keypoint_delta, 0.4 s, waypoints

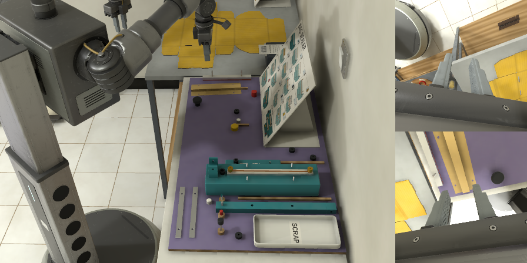R -17 993 1603, 4 100 -1, -7 0 -100, 38. L -376 987 1840, 0 100 0, 63 0 78, 28. Base. Camera 1973, -4 65 76, 100 6 0

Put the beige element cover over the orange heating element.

R502649509495503492503499492 L500500501 B500500500
